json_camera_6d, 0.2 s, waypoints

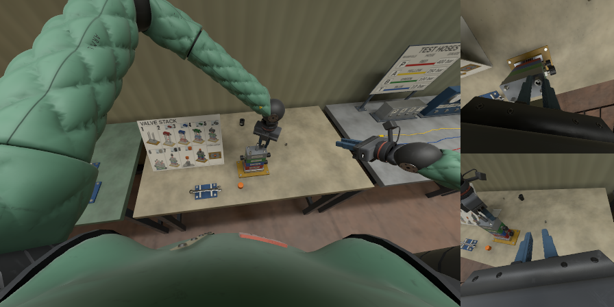R 452 -44 621, -38 -27 88, 88 -39 26, 20. L 164 -46 759, 0 57 82, 91 35 -24, 20. Base. Head 1 55. Camera 809, -1 -57 -82
{"right": {"position": [0.452, -0.044, 0.621], "rotation": [-0.270, -0.883, -0.385, 0.884, -0.385, 0.263], "gripper": 0.020}, "left": {"position": [0.164, -0.046, 0.759], "rotation": [0.424, -0.747, 0.512, 0.906, 0.348, -0.242], "gripper": 0.020}, "base": [0.000, 0.000, 0.000], "head": [0.016, 0.962]}

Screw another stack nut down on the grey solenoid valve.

{"right": {"position": [0.452, -0.044, 0.621], "rotation": [-0.270, -0.883, -0.385, 0.884, -0.385, 0.263], "gripper": 0.020}, "left": {"position": [0.164, -0.046, 0.759], "rotation": [0.424, -0.747, 0.512, 0.906, 0.348, -0.242], "gripper": 0.017}, "base": [0.000, 0.000, 0.000], "head": [0.015, 0.962]}
